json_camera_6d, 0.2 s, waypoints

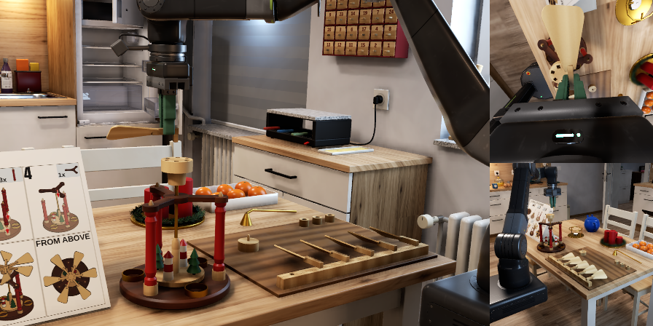R -144 -66 1091, -2 98 18, -43 -18 88, 9. Base. Camera 449, 3 -98 -18
{"arm": {"position": [-0.144, -0.066, 1.091], "rotation": [-0.901, 0.060, -0.430, -0.433, -0.176, 0.884], "gripper": 0.009}, "base": [0.000, 0.000, 0.000]}

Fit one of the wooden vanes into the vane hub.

{"arm": {"position": [-0.151, -0.056, 1.059], "rotation": [-0.846, 0.075, -0.528, -0.532, -0.174, 0.828], "gripper": 0.006}, "base": [0.000, 0.000, 0.000]}
